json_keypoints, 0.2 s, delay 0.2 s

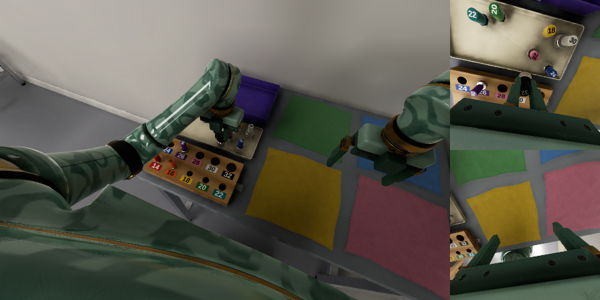R 412 -181 182, 0 0 -100, -1 -100 0, 110. L 437 171 91, 0 1 -100, 0 -100 -1, 18. Base. Camera 122 27 578, 48 20 -86, 39 -92 0
{"right": {"points": [411.8, -180.9, 301.6, 412.2, -116.3, 181.4, 411.2, -246.3, 181.9]}, "left": {"points": [436.5, 170.6, 210.9, 436.7, 152.4, 90.8, 436.7, 190.1, 91.0]}, "base": [0.0, 0.0, 0.000]}

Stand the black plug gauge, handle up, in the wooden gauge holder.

{"right": {"points": [411.6, -180.9, 301.7, 412.1, -116.4, 181.5, 411.1, -246.4, 182.0]}, "left": {"points": [390.7, 124.9, 209.6, 390.1, 107.8, 89.6, 390.1, 142.5, 89.6]}, "base": [-0.1, 0.1, 0.000]}
